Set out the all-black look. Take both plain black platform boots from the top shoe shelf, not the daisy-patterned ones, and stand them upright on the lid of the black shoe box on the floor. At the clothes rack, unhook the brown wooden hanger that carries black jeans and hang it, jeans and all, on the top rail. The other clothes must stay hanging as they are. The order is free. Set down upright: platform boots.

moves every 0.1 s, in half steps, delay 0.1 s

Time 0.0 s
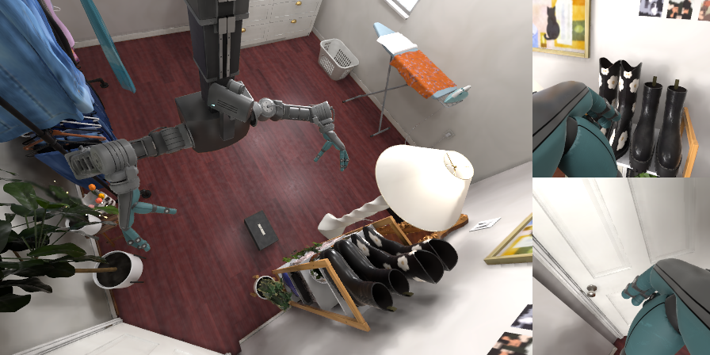C563 R450667283572566476448527419096t515488623i521606624m504606625r487607622e372696343 L600696364487571431414527544096t515512623i521394624m504394625r487393622e615735464

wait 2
Li501500500r500511501
Li502500500m501500500r500542494
Li502500500m502500500r502563467
Lr503551448
Lr503523456
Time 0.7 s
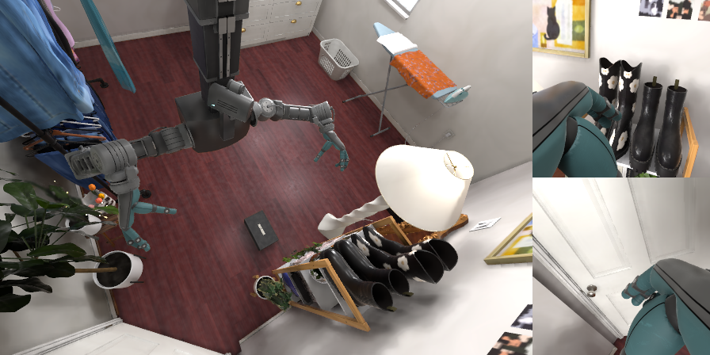C563 R450667283572566476448527419096t515488623i521606624m504606625r487607622e372696343 L600696364487571431414527544096t515512623i523395624m505394625r488437613e615735464

hold
Lr500500492
Lr500500496
hold
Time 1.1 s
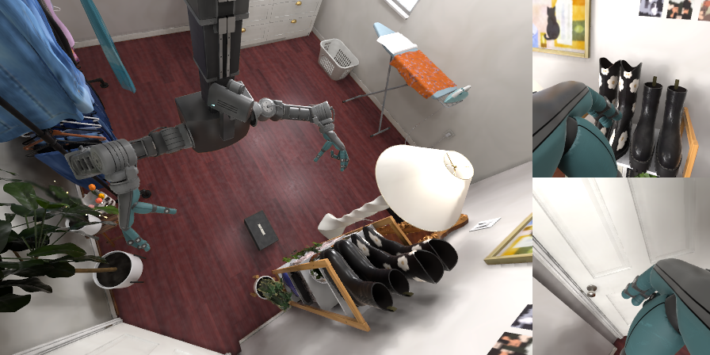C563 R450667283572566476448527419096t515488623i521606624m504606625r487607622e372696343 L600696364487571431414527544096t515512623i523394624m506394625r490460569e615735464

Ri501500500r500489501
Ri502500500m501500500r500458494
Ri502500500m502500500r502437467
Rm502500500r503449447
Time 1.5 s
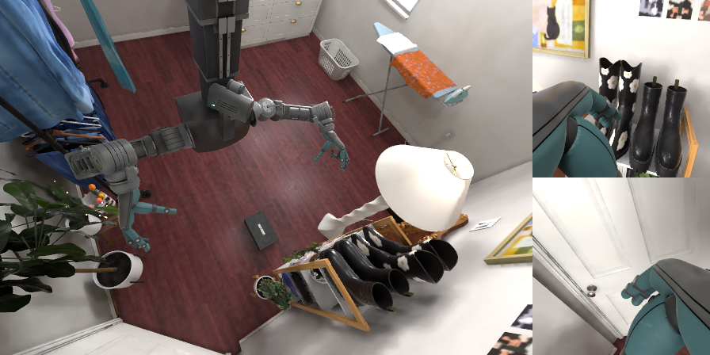C563 R450667283572566476448527419096t515488623i522605624m504606625r487590622e372696343 L600696364487571431414527544096t515512623i523394624m506394625r490460567e615735464

Rr502478457
Rr501496479
Rr500499493
Rt500501500i501499500m500499500r500500495 Lt500499500i501501500m500501500
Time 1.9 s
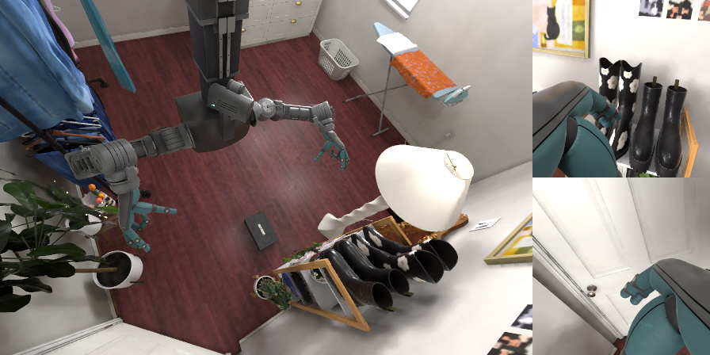C563 R450667283572566476448527419096t515488623i523606624m506606625r490540571e372696343 L600696364487571431414527544096t515512623i523394624m506394625r490460567e615735464

R508498503503498492500t500512501i500485501m500488500 L504500500t500488501i500515501m500512500
R521496506508494481500i500485501 L512500499502500498500i500515501
R540496512514490464500t500514501i500487500m500488500 L522500498506500495500t500486501i500513500m500512500
R554494516521486451500t500512500i500489500m500488500 L530500497507500493500t500489500i500511500m500512500
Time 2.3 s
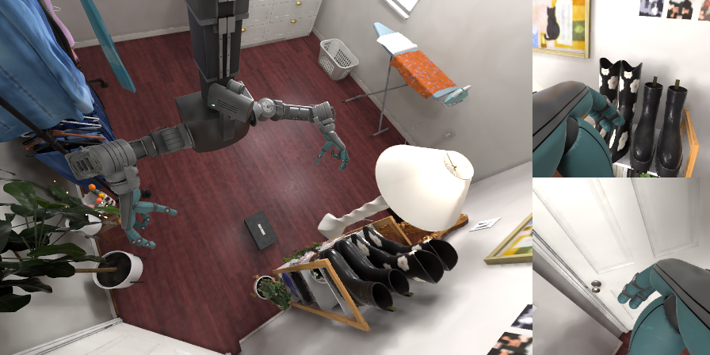C563 R452666284576562479452532419083t515497624i523593626m506597625r490540566e372696343 L601696363487571431415528544083t515503624i523407626m506403625r490460567e615735465

R561492519524484443500t500513500i500488500m500488500 L536500496507502491500t500488500i500512500m500512500
R559488520527484441500t500513500i500488500m500488500 L536500496505502491500t500487500i500512500m500512500
R553484520532484442500t500512500i500488500m500488500 L536502496505500491500t500488500i500512500m500512500
R546482519536486444500t500510500i500495500m500488500 L536502496507500491500t500490500i500505500m500512500
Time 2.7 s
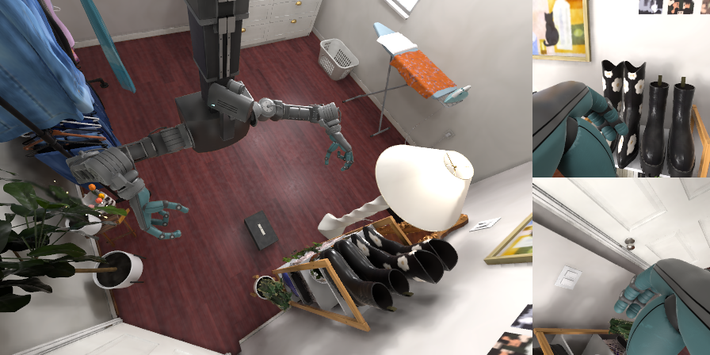C563 R465663289595530497479560423054t515512624i523579625m506583625r490540566e371701342 L608697363491575435417530546054t515489624i523421625m506417625r490460567e615735465

R542480519538488445500t500508500i500495500m500495500e490520501 L536500496507500491500t500492500i500505500m500505500
R536480518541490449500t500502500i500497500m500495500 L536500496507502491500t500498500i500503500m501505500
R530478517543490451500t500499500i500499500m500499500 L536502494507502491500t500497500
R526478513545490451500t500505499i500497499m500495499r500500499 L536502494507500491500t500497499i500502499m500504499r500500499
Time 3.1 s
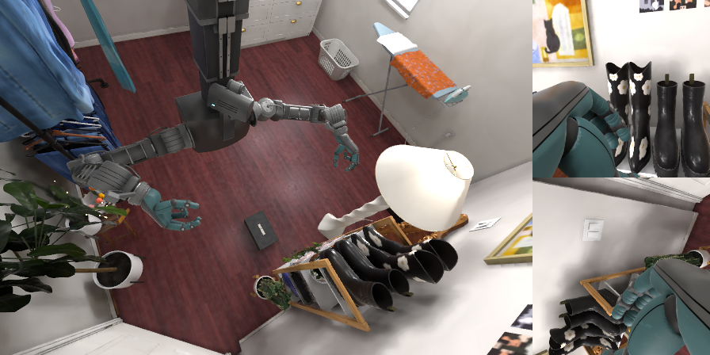C563 R474658293600494507509579440035t515522625i523572625m506573625r490540566e369706341 L615697362495578438418533548036t515478625i523428625m506427625r490460567e615735464

R521478510547492452500t500501500i500499500m500499500r501500500 L538500496507500491500t501490498i500505499m500506498r500500497
R517478506549492456500t500507499i500496500m500496499r500500499 L536500496507500491500t500499500i501500500m499500500r500499500
R513478505550492458500t500499500i500501500m500501500r500500501 L536500496507500491500i500499501m500498501r500500501
R510480501550492458500i500501500 L536500496507500491500
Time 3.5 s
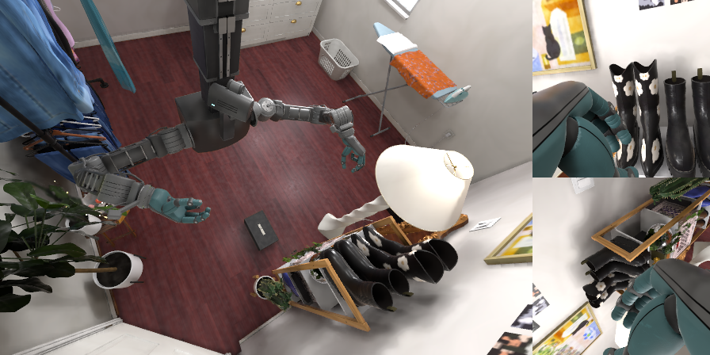C563 R479651295589454503545586475030t515525624i523569625m506569625r490540566e368710341 L624697361500582443421535551024t516472623i524433625m506433624r490460565e615734462

R508482497552492460500 L536500496505502491500i500499500
R505482493552492462500 L536502494505502491500
R503484490552492462500e496506502 L536502494507500491500
R500486486554492464500 L536500496507500491500
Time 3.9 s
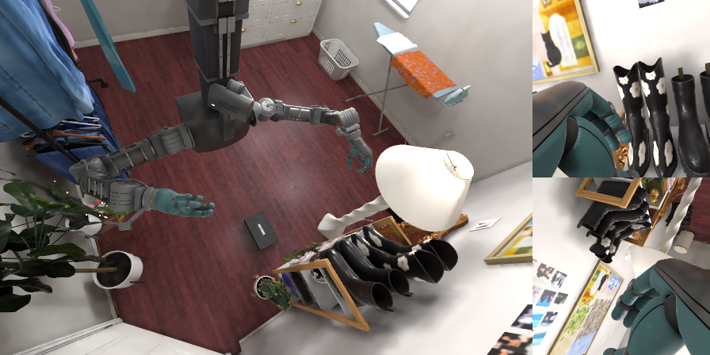C563 R480646294572432486569572509031t515524624i523570625m506570625r490540566e367713341 L632698360505585447424538553030t515476624i524430625m506430625r490460566e616734461

R498488484556492463500 L536500496507500491500
R498492482556494465500 L536502496507500491500
R498496478554494466500 L536502496507502491500
R495498476554494466500 L536502496507502491500
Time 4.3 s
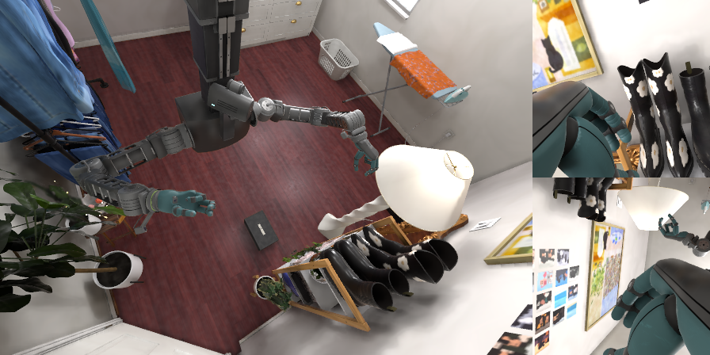C563 R479643290554427459584541537031t515524624i523570625m506570625r490540567e367715341 L640698360511587452427540555031t515476624i524430625m506430625r490460566e616733458

R495504472557494467500 L536500496507500491500
R495506472557494467500 L536500496507500491500
R495510470557496467500 L536502496507500491500
R495514470555496470500 L534502494507500491500
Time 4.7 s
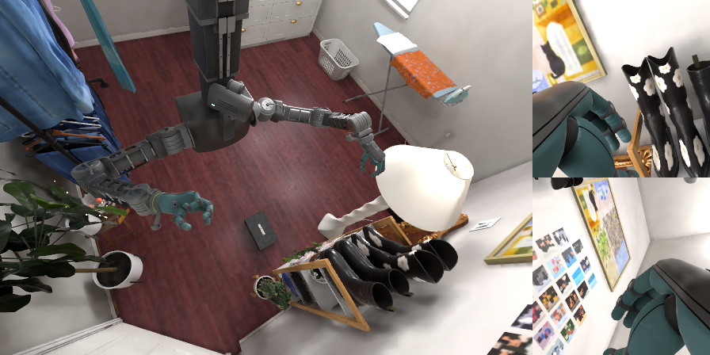C563 R477644283540438432587501550031t515524624i523570625m506570625r490540567e367717340 L648698359516589457430541558031t515476624i524430625m506430625r490460566e616732456

R495516470555498470500 L534500494507502491500
R495520470557498467500 L536502496507502491500
R493524471559498467500 L536502496505500491500
R492528469559500469500 L536500496505500491500
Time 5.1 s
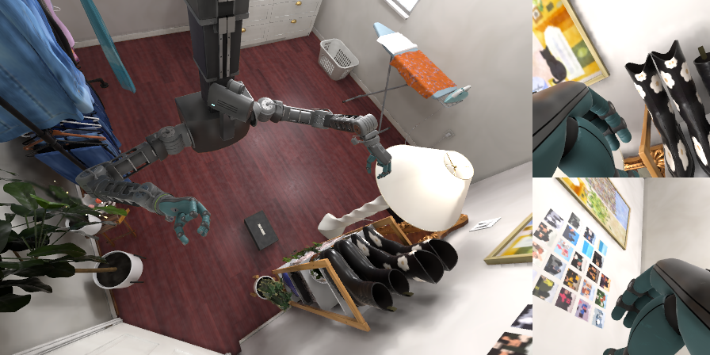C563 R476649276530464412581461543032t515524624i523570625m506570625r490540567e370722336 L655698358521590461433542561031t515476624i524430625m506430625r490460566e616732453

R495534470557502469500 L536500494507500491500
R495538470557502469500 L536502496507500491500
R493542473559504469500e509496493 L536502496507502491500
R493546475559506471500 L536502496507502491500
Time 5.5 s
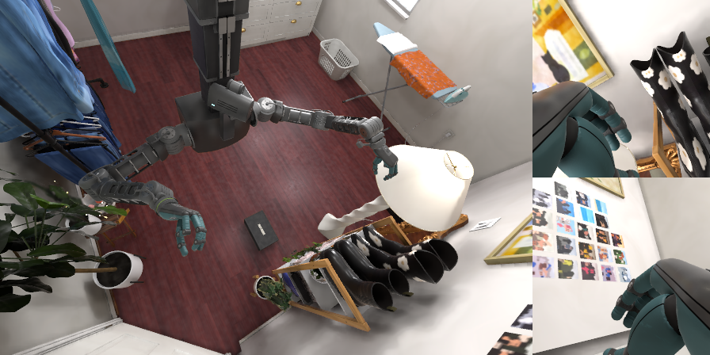C563 R474658269525498403569430519032t515524624i523570625m506570625r490540567e372724334 L663699357526590465436543563031t515476624i524430625m506430625r490460566e616730450

R494550479559508471500 L536502494507500491500
R496554480559510473500 L536500496507500491500
R494556485559512473500 L536502496507500491500
R494560487560512475500 L536502496507500491500
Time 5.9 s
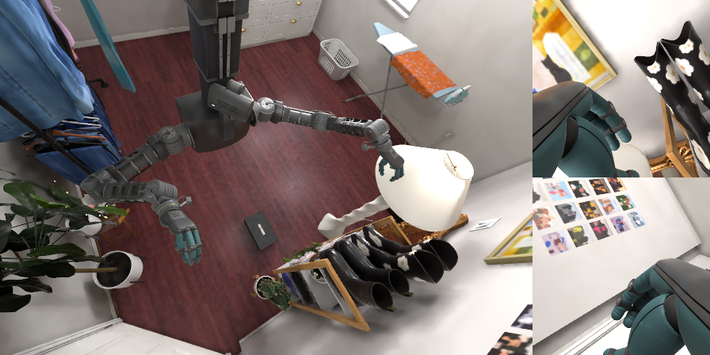C563 R473670264524535410552417481032t515524624i523570625m506570625r490540567e375723332 L671699356532590470439543566031t515476624i524430625m506430625r490460566e615729447

R493562493560514475500 L536502496507500491500
R494564497560518477500 L536502494505502491500
R494566501560520479500e519490488 L536502494505502491500
R494568505560520481500 L536500496507500491500
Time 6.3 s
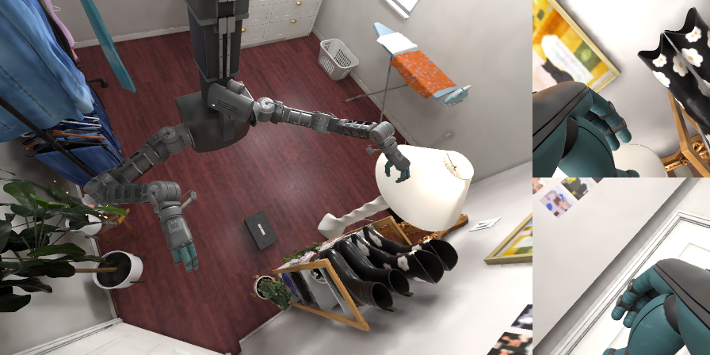C563 R472682263525564427535424446032t515524624i523570625m506570625r490540567e379723329 L678699356536589474441544568031t515476624i524430625m506430625r490460566e615727443

R493560505553520484500 L532502496507500491500
R494550503543516489500 L524502497505500493500
R496530502527510493500 L516500500
R498512502
